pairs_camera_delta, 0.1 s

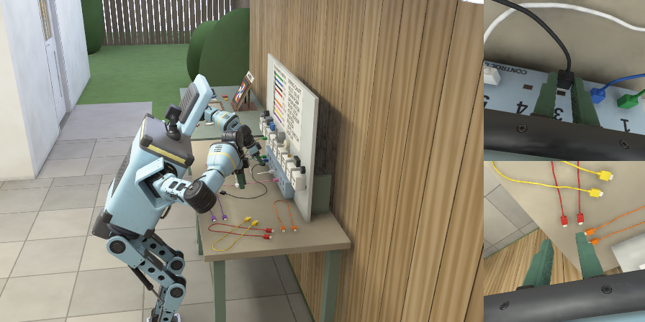R 4 98 2013, 20 90 37, 16 -41 90, 30. L 109 5 2676, 49 76 42, -15 -41 90, 19. Base. Camera 1160, 0 -91 -41

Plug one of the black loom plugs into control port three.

R: position x=+0 y=+0 z=+0 | L: position x=-1 y=+0 z=+0 rotation rx=+0.0 ry=-0.1 rz=-0.1 grip=-19 | base forward=+0 left=+0 turn_left=+0.0
